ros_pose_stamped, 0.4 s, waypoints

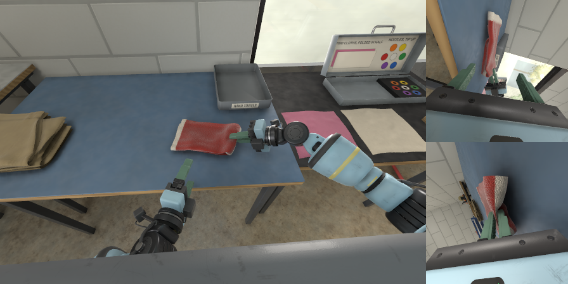R 574 -108 841, 35 83 -44, -17 -40 -90, 8. L 414 48 880, 94 -29 -19, 19 -5 98, 88. Base. Head -4 52. Camera 179 -5 1327, 62 -4 -79, -7 -100 0
right_pose: {position: {x: 0.5741, y: -0.1084, z: 0.8409}, orientation: {x: -0.830, y: 0.171, z: -0.106, w: 0.519}}
right_gripper: {position: 0.0080}
left_pose: {position: {x: 0.4143, y: 0.0480, z: 0.8799}, orientation: {x: 0.621, y: 0.460, z: 0.376, w: 0.512}}
left_gripper: {position: 0.0881}
base: {forward: 0.0000, left: 0.0000, turn_left: 0.000}
head: {pan: -0.067, tilt: 0.905}

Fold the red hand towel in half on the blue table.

right_pose: {position: {x: 0.5750, y: -0.1063, z: 0.8464}, orientation: {x: -0.833, y: 0.173, z: -0.103, w: 0.515}}
right_gripper: {position: 0.0042}
left_pose: {position: {x: 0.4118, y: 0.0482, z: 0.8797}, orientation: {x: 0.621, y: 0.460, z: 0.375, w: 0.512}}
base: {forward: -0.0001, left: 0.0000, turn_left: 0.000}
head: {pan: -0.069, tilt: 0.902}
